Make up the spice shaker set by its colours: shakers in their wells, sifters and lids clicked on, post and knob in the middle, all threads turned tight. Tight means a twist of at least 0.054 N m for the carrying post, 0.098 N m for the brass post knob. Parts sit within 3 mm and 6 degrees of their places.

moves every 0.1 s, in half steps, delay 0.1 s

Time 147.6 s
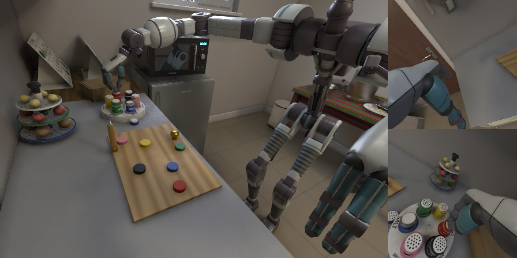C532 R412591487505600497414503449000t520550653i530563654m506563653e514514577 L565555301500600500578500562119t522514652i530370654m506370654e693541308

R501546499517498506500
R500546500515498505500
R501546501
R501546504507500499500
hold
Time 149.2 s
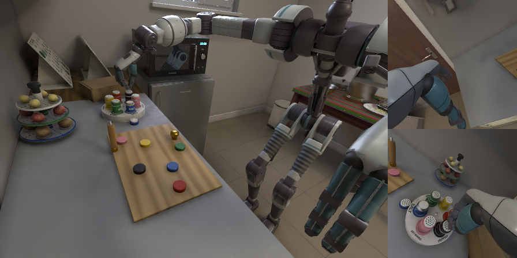C532 R426588492500600508414504449000t520550653i530564654m506564654e522513587 L565555301500600500578500562119t522514652i530370654m506370654e692541308

R501536501
R501538504499500499500
R500546506496500496500
R498548507490500490500
R497546508486500488500
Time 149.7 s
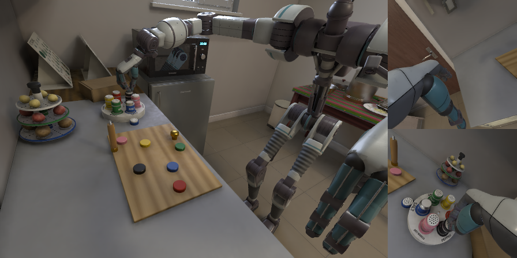C532 R427591491500600505414503449000t519549654i530562654m506564654e522513587 L565555301500600500578500562119t522514652i530370654m506370654e692541308

R498546510490500490500
R501544507495500491500
hold
hold
hold
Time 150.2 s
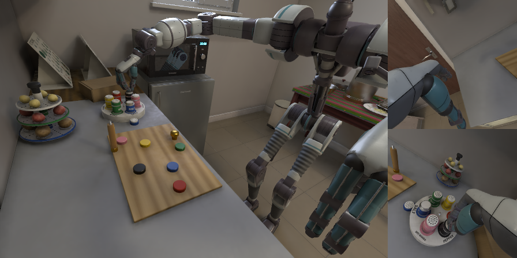C532 R426591492506600496414503449000t519547654i530561653m506562652e523514588 L565555301500600500578500562119t522514652i530370654m506370654e692541308

R501516504
R506492500
R522478482
R541472462
R553482451
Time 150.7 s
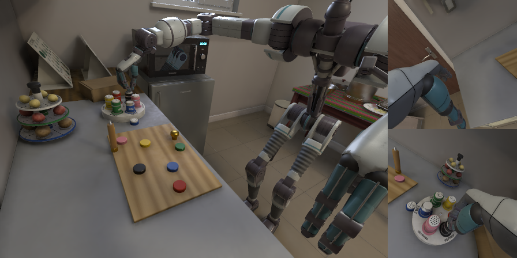C532 R429589490507600497414505449000t520550653i530564654m506564654e524513589 L564555301501600500578500562119t522514652i530370654m506370654e692541308

R550498454
R534512469
R515522484
R504532496
R501536499
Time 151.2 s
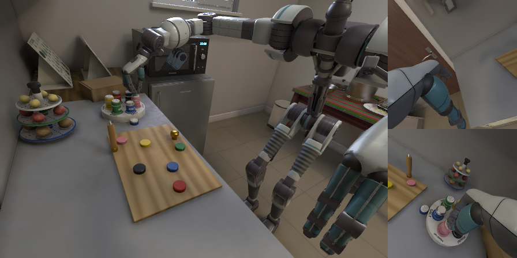C532 R438590481507600497414505449000t520550653i530564654m506564654e523513589 L564555301500600500578500562119t522514652i530370654m506370654e692541308

R501536501501500501500e493496495
R501546501506500503500
R501546501513500505500
R501546501518500505500
R501546501515500505500
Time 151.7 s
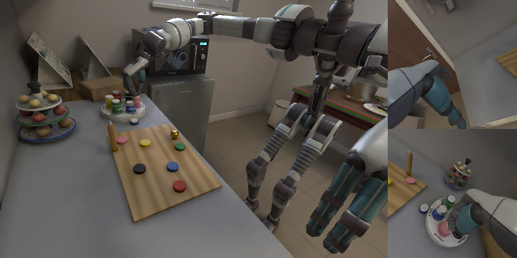C532 R438591481502600501414503449000t519549653i530563654m506564654e522513587 L565555301500600500578500562119t522514652i530370654m506370654e692541308

R501546504510498502500
hold
R501546507506500497500
hold
hold
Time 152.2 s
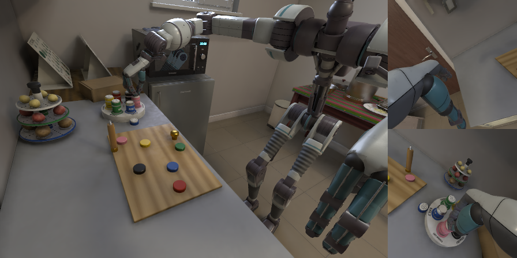C532 R438591480500600506414503449000t519548654i530561653m506564654e521513586 L565555301500600500578500562119t522514652i530370654m506370654e692541308

hold
R500520508
R500496503
R492482477
R488474446
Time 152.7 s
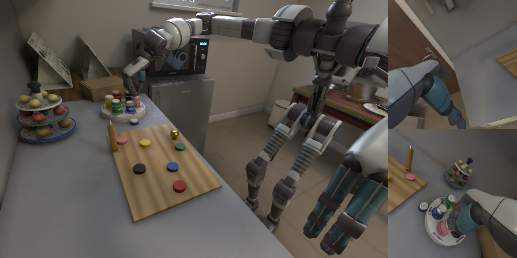C532 R438590481501600507414505449000t520550653i530564654m506564654e521513586 L564556301500600500578500562119t522514652i530370654m506370654e693541308

R487482430
R488498434
R492514456
R495522477
R499530496
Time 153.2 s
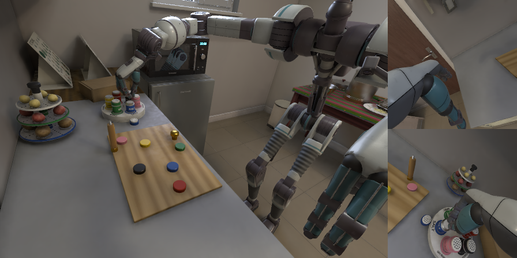C532 R436589466501600508414505449000t520550653i530564654m506564654e513513576 L564555300500600500578500562119t522514652i530370654m506370654e692541308

R500534500
R501536501497500500500
R500530500493500498500
R498526504489500494500
R498526507486500488500
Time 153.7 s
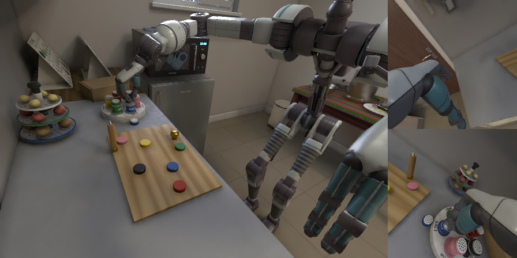C532 R435593466501600504414503449000t519549653i530562654m506564654e512515575 L565555301500600500578500562119t522514652i530370654m506370654e692541308

R497526508488500490500
hold
R500524503499500496500
R500524503500500497500
hold
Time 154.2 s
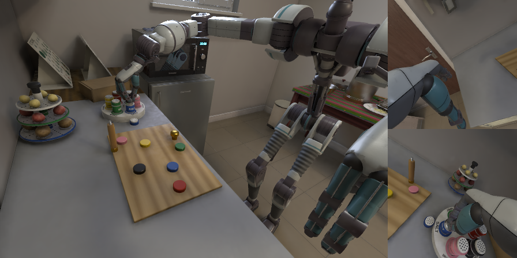C532 R435594466506600497414504449000t519548654i530562653m506562653e514515577 L565555301500600500578500562119t522514652i530370654m506370654e692541308

hold
R501500501505500506500
R504482502508500512500
R504478496505500512500t502497500i500508501m499508502
R506486492t502482501i500518502m499518502e499490499
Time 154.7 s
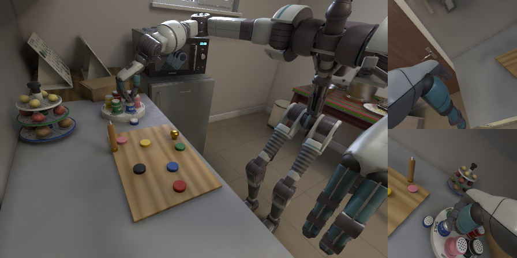C532 R435592466501600500414501449000t520550653i530564654m506564654e514515578 L564556301500600500578500562119t522514652i530370654m506370654e692541308

R509496486500492500500t501472501i501527501m500522501
R511502479500486500500t500477500i500520500m500523500
R512506475500480500500t500487499i499513499
R514506474500478500500i499506499m500507499
R512504475500478500500
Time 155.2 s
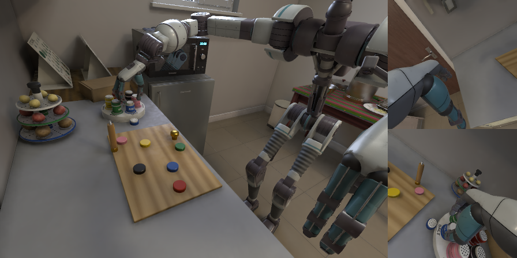C532 R438591462500600500420500440051t521522654i530593655m506594655e513514577 L564555301500600500578500562119t522514652i530370654m506370654e692541308

R514504474500480500500
R514510474500480500500
R514516474499480499500
R511528476499484499500
R511536479500490500500
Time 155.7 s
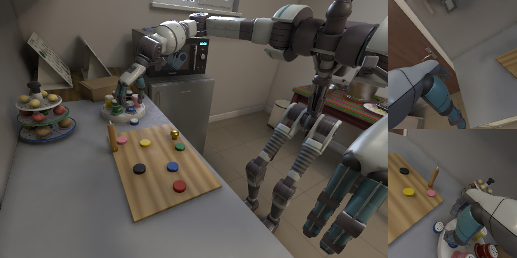C532 R441593456500600500431500428053t521521653i530595654m506594654e511515574 L564555301500600500578500562119t522514652i530370654m506370654e692541308

R509542486
R506542492
R502538496
R500534500e495502491
R500526500
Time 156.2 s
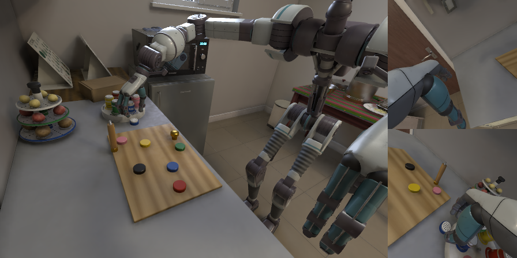C532 R443603452500600500434500425053t521521653i530595654m506594654e509517571 L564555301500600500578500562119t522514652i530370654m506370654e692541308

R500518500
R501514501
R500508500
hold
hold
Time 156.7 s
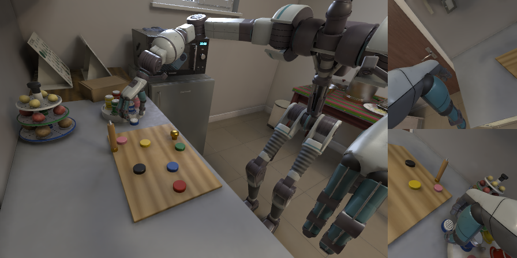C532 R443607452500600500434500425053t521521653i530595654m506594654e509518570 L564555301500600500578500562119t522514652i530370654m506370654e692541308

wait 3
R500508500
R499516499t500504500i500499500m500499500
R499530499t500503500m500500501
R500536500t500505500i500498500m500499500
R500532500t500501500i500499500m500499500
